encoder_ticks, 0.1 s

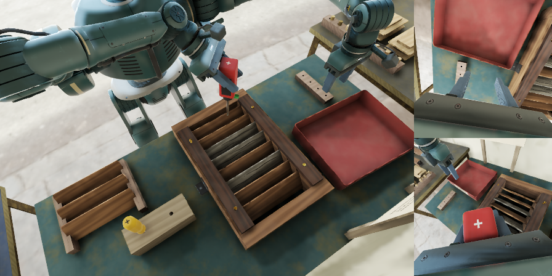R joints 128 6 -95 117 -101 59 -99, 342 145 277, 51 48 -72, 69 -73 0, 42. L joints 108 70 -98 92 -84 99 -158, 451 423 188, 0 1 -100, 0 -100 -1, 56. Torso joints 336. Base. Camera 694 -105 743, -46 19 -87, 51 85 -8
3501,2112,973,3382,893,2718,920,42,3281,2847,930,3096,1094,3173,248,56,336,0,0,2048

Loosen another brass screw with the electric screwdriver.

3503,1988,975,3257,902,2735,941,32,3280,2847,929,3096,1093,3171,248,56,337,0,0,2048
